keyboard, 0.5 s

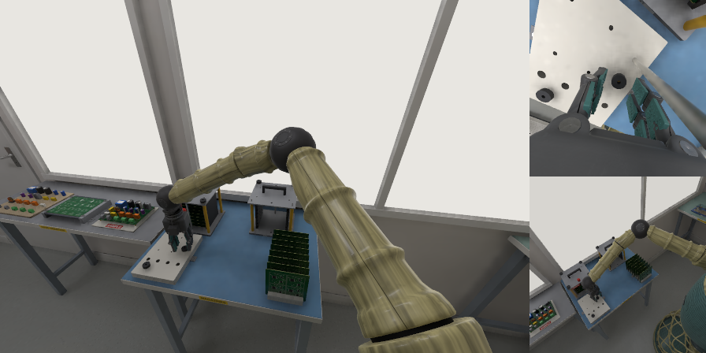R -339 634 581, 0 100 -1, 100 0 9, 45. Base. Camera 1554, 0 48 88, 100 0 0

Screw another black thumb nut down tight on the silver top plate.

> f9 w3
